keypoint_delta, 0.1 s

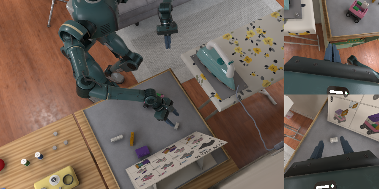R 181 1305 492, 62 74 -26, -40 1 -92, 54. L 162 1263 917, 11 76 -65, -99 1 -15, 3. Base. Camera 1391, 1 90 44, 100 -1 0

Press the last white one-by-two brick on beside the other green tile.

R517518486501498496499498497 L500500500495499500504499501 B500500500
